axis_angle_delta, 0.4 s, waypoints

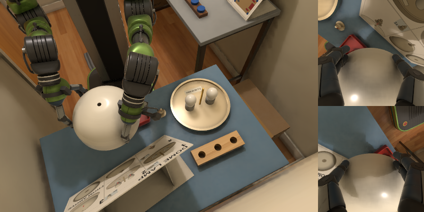R 521 -74 180, 9 20 -97, -92 38 -1, 102, tips 0 -60 146, 12 58 147, -12 59 146. L 622 113 181, -5 -8 -100, 83 -55 0, 101, tips 0 59 145, 12 -56 147, -12 -61 147. Base. Camera 933 168 868, -46 5 -89, 20 98 -5

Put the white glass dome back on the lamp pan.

right position: -0.5 9.5 0.3; rotation: 0.09 -0.03 1.00 5.3; gripper: 8.7; thumb: 0.0 0.6 0.1; index: 0.0 0.0 0.0; middle: 0.0 -1.2 0.1
left position: -2.6 9.5 0.1; rotation: -0.14 0.12 0.98 4.5; gripper: 8.5; thumb: 0.0 -0.2 0.0; index: 0.0 0.1 0.0; middle: 0.0 0.4 0.1
base: 0.0 0.0 0.0
